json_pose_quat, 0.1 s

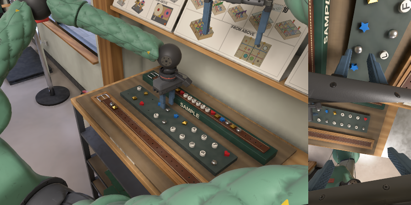R 509 -389 460, 0 0 -100, 0 -100 0, 110. L 678 -161 66, 0 0 -100, -92 40 0, 33. Camera -80 -501 683, 71 37 -59, 47 -88 1
{"right": {"position": [0.509, -0.389, 0.460], "rotation": [0.001, -1.000, 0.000, 0.001], "gripper": 0.110}, "left": {"position": [0.678, -0.161, 0.066], "rotation": [0.000, 0.548, -0.837, 0.002], "gripper": 0.033}}

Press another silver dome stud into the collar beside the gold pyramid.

{"right": {"rotation": [0.000, -1.000, 0.000, 0.001]}, "left": {"position": [0.681, -0.165, 0.060], "rotation": [0.000, 0.548, -0.837, 0.004]}}
